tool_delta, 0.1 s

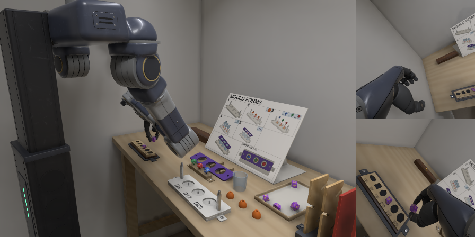R -116 380 1086, 0 100 -1, 66 0 75, 11, tips 15 29 125, 15 65 125, 7 45 63, -10 43 56, -22 42 51. L -293 17 1291, 2 100 -1, -74 0 -67, 54, tips 15 -12 124, 21 -81 126, 4 -82 125, -13 -82 122, -28 -84 109. Base. Camera 469, 0 26 97, 100 1 0

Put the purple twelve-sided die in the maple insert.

R536495527499501503489t501509498i501491498m500500500r500500500l500500500 L500500500500500500501t500500500i500500500m500499500r500500500
